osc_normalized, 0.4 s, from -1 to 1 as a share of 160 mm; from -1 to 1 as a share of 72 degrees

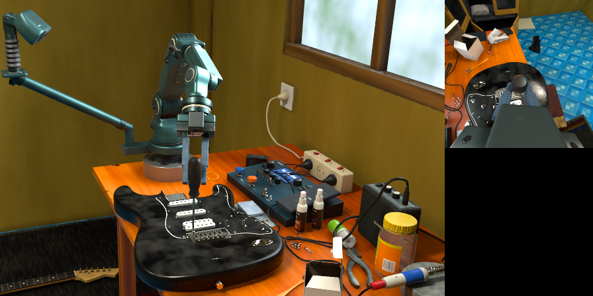R 456 -94 897, 59 -24 -78, -37 -93 1, 26. Camera 1474 -485 1359, -86 38 -34, 40 92 3

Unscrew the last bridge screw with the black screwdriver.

[0.007, 0.003, 0.003, 0.001, -0.005, -0.333, 1.00]
